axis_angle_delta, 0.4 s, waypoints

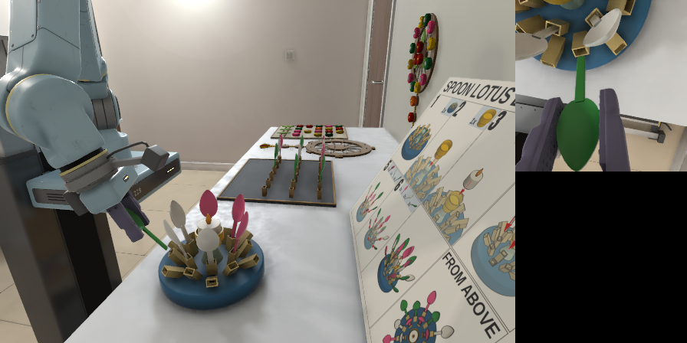R 404 -356 102, 37 13 -92, 35 -94 1, 30. Camera 663 -674 315, -21 92 -33, 98 21 -4

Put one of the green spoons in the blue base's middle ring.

position: 0.8 0.5 -1.2; gripper: 3.0
